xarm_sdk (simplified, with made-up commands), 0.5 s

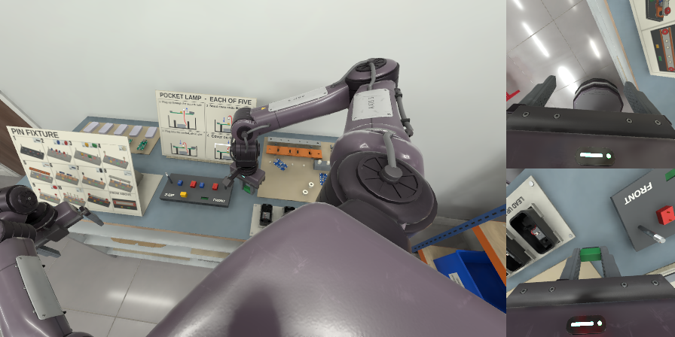R 364 -336 78, 0 0 -100, 99 12 0, 31. L 621 128 106, 0 0 -100, 0 -100 0, 110. Base. Head -49 52. Camera 105 -60 681, 40 -47 -79, -76 -65 0
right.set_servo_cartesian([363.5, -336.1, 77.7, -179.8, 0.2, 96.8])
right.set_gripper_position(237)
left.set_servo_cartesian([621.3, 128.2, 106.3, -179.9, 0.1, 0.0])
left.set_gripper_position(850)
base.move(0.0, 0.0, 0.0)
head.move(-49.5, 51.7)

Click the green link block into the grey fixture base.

right.set_servo_cartesian([452.5, -249.1, 85.5, -180.1, -0.2, 119.7])
right.set_gripper_position(0)
left.set_servo_cartesian([621.2, 128.2, 106.2, -179.9, 0.1, 0.0])
base.move(-0.1, 0.0, 0.0)
